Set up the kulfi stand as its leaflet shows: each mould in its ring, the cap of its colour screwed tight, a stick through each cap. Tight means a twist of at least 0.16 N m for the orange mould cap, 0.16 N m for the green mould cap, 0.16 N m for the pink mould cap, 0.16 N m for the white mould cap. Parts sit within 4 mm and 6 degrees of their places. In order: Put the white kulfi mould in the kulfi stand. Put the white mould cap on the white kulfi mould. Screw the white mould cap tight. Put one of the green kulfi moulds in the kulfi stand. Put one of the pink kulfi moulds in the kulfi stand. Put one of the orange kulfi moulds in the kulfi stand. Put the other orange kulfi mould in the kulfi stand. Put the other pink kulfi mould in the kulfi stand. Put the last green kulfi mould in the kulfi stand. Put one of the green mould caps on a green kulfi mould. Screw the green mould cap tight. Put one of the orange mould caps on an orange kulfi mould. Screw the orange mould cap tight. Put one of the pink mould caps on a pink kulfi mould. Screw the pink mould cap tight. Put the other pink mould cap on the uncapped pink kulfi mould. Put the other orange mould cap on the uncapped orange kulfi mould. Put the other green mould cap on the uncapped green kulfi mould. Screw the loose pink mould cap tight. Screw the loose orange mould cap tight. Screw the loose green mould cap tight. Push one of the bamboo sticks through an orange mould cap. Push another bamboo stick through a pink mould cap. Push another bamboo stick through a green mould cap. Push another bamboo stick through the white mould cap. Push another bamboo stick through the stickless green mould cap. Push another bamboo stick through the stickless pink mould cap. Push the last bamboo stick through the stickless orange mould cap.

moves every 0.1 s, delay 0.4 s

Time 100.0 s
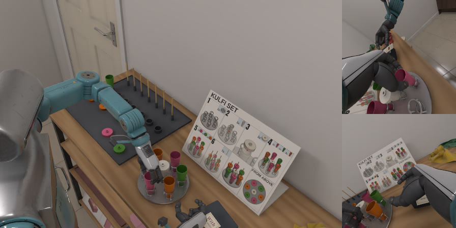C542 R516738401482534592598500519029t515516624i515577625m506543574e474707287 L483745434500600499434501575035t515479624i521430625m504429625e421697508

hold
L500501500
L500503499
L500505499
L500505500
L500504500
hold
L500501500
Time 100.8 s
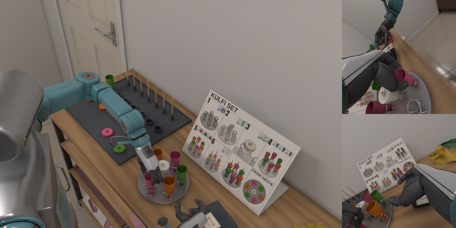C542 R516738401482534592598500519029t515516624i515577625m506543574e474707287 L483746433500600499434501575035t515479624i521430625m504429625e421697507

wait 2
Lt501493499i500504499m500503499
Lt500499500i500500501m500500501
Lt500501500i500499500m500499500
Lt500502500i500498500m500498500
Lt500502500i500498499m500498499
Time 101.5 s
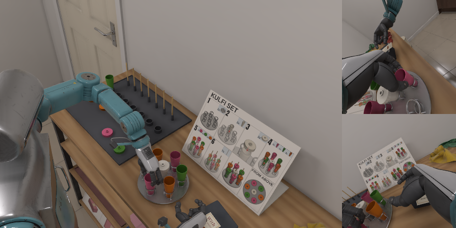C542 R516738401482534592598500519029t515516624i515577625m506543574e474707287 L483747433500600499434501575035t515480624i521430625m504429625e421698507

Lt500503500i500497500m500497500
Lt500505500i500493500m500494500
Lt500503500
Li500496500
hold
L500497500
L500492500
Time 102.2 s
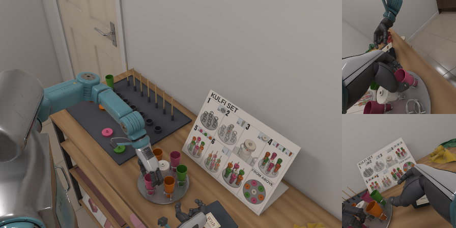C542 R516738401482534592598500519029t515516624i515577625m506543574e474707287 L483748434500600499434501575044t515484624i521425626m504425625e421698507

L499486503500499500500
L497482509500498500500
L493481520500495500500t500503500i500497500m500497500e484486512
L489485531500492500500e473485517
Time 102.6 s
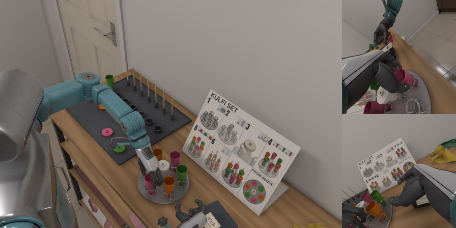C542 R516738401482534592598500519029t515516624i515577625m506543574e474707287 L483747433500600499434501575049t515485624i521421626m504421625e421698507

L485491541500490500500
L482497548500488500500
L481500552500487500500
L481501553500487500500
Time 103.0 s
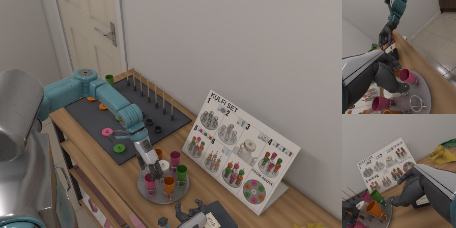C542 R517738401482534592598500519029t515516624i515577625m506543574e474707287 L482740438500600499431501573050t515486624i521421626m504421625e418694510

L481502553500487501500
L481501553500487501500
L481501554500486500500
L481501554501486500500
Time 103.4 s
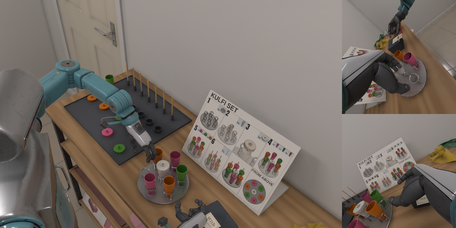C542 R516738401482534592598500519029t515516624i515577625m506543574e474707287 L474738457501600499420502560055t515488624i521419626m504419625e399690518

L481502553501487501500
L481501553500487501500
L481501553500487500500
L481501553501486500500
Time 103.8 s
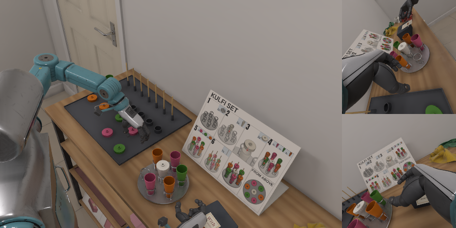C542 R516738401482534592598500519029t515516624i515577625m506543574e474707287 L466738480501600498410502543055t515488624i521419626m504418625e379684520

L481502553501486500500
L481502553500487500500e483495495
L481501553500487500500e485498495
L481501553500487501500
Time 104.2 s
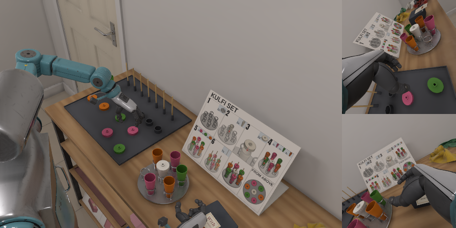C542 R516738401482534592598500519029t515516624i515577625m506543574e474707287 L458739503501600499403501525055t515488624i521419626m504418625e364679518

L481501554501486501500
L481502553501486501500
L481501553501487500500
L481501553501487500500
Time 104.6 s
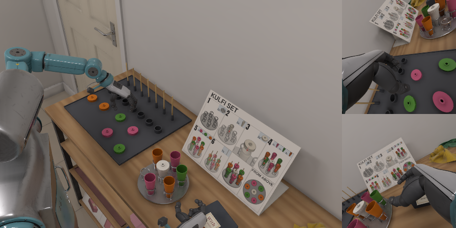C542 R516738401482534592598500519029t515516624i515577625m506543574e474707287 L450739525501600499400501505055t515488624i521419626m504418625e356676516

L481501553500486500500
L481502553500486500500
L481502553501487501500
L481502553501487501500
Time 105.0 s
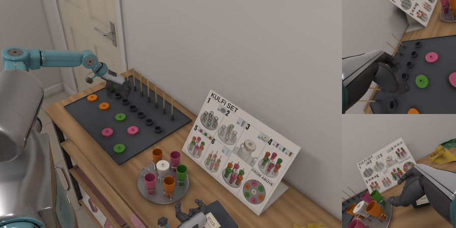C542 R516738401482534592598500519029t515516624i515577625m506543574e474707287 L441740548501600500401501485055t515488624i521419626m504418625e355676515

L482501550501487500500
L484501545501489500500
L488501535501491500500
L493501523501494501500
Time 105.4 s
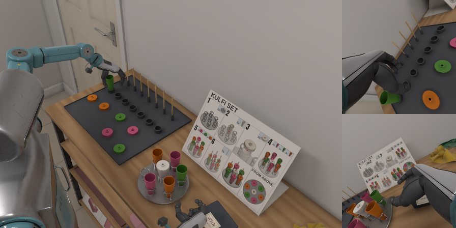C542 R516738401482534592598500519029t515516624i515577625m506543574e474707287 L433741571500600499406500466055t515488624i521419626m504418625e359677517

L496500513501497501500
hold
L500500501500499500500
hold
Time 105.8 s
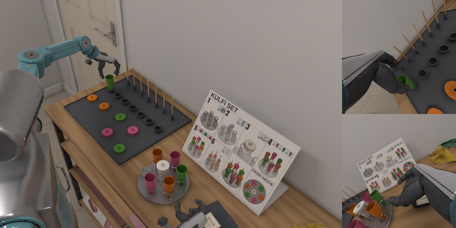C542 R516738401482534592598500519029t515516624i515577625m506543574e474707287 L426741590501600500413500451055t515488624i521419626m504418625e369681519

hold
L500504500
L499508500t500497500i500503500m500503500
L500514500t501495500i500502500m500502500
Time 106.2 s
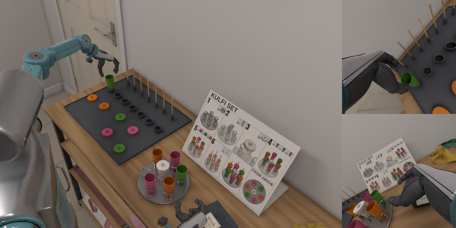C542 R516738401482534592598500519029t515516624i515577625m506543574e474707287 L425741593500600500414500448055t515488624i521419626m504418625e372683520

L500516500t500497500m500502500
L500514500t500496500i500502500m500501500
L500509500t500501500i500501500
L500505500t500501500
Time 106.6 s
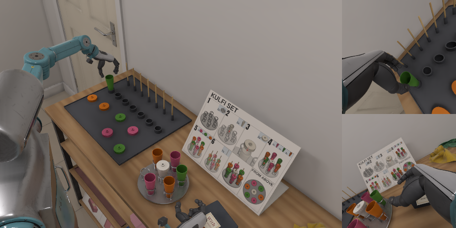C542 R516738401482534592598500519029t515516624i515577625m506543574e474707287 L425743593500600500415500448054t515488624i521419626m504419625e372683520

hold
hold
Lt500497500i500503500m500503500
Lt500495500i500506500m500505500
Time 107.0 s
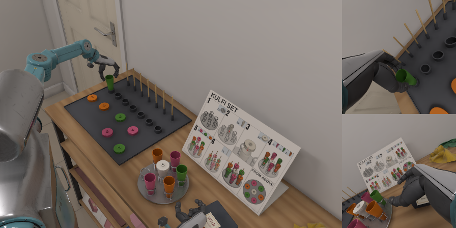C542 R516738401482534592598500519029t515516624i515577625m506543574e474707287 L425748593500600500415500448048t515484624i521421626m504421625e373685520

Lm500505500
Lt500496500i500506500m500505500
Lt500496500i500506500m500505500
Lt500501500i500501500m500505500
Lm500505500
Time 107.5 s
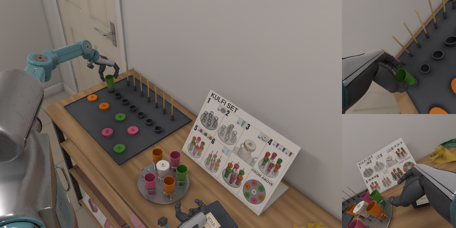C542 R516738401482534592598500519029t515516624i515577625m506543574e474707287 L425749593500600500415500448044t515483624i521424626m504423625e374685520

Lt500498500i500503500m500501500
Lt501492499i500506499m500501499
Lt501486498i499509498m500502499
Lt501488498i499507498
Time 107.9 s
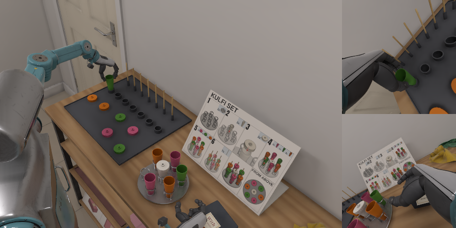C542 R516738401482534592598500519029t515516624i515577625m506543574e474707287 L425749593500600500415500448037t515481625i521429626m504429626e374685520

L500499500i499508498m500503499
L500495500t501489498
L500488500
L501479498t501488498i500509498
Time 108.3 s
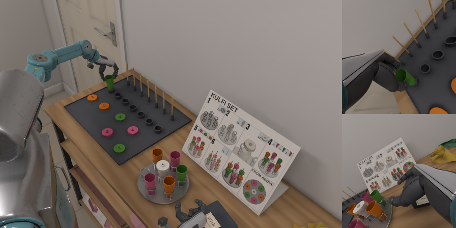C542 R516738401482534592598500519029t515516624i515577625m506543574e474707287 L425749593500600500415500448036t515481624i521430626m504430625e374685520

L503473495
L508473486500499500500
L513477477
L519485466500498500500t500487498i500510498m501504499
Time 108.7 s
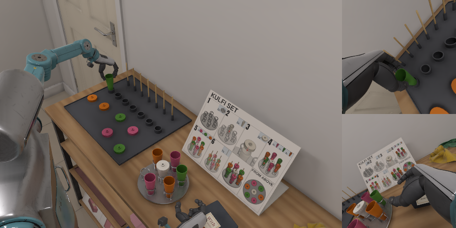C542 R516738401482534592598500519029t515516624i515577625m506543574e474707287 L425746593500600500415500448035t515480624i521430626m504430625e373684520

L523493457500497499500t501485497
L526498452500497499500e481495495
L526500450499497500500i499510498e487498496
L526500449499497500500
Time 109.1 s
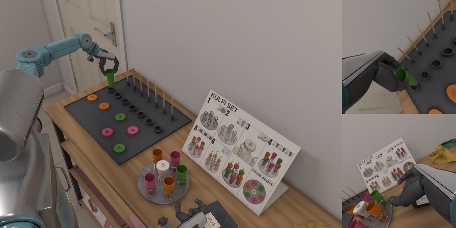C542 R516738401482534592598500519029t515516624i515577625m506543574e474707287 L428736587500600500415500447035t515480624i521430626m504431625e366680519

L525500448499497500500
L524501447499497500500
L523501447499497500500
L522501447499497500500
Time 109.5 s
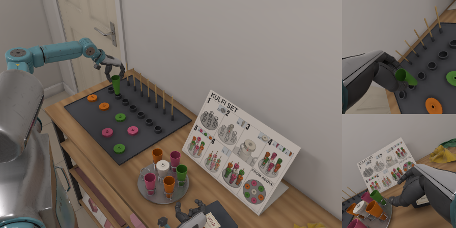C542 R516738401482534592598501519029t515516624i515577625m506543574e474707287 L438734568500600501418500443035t515480624i522430626m504430625e358677516

L522500447499497499500
L521500447499497500500
L520501447499497500500
L519501447500497500500
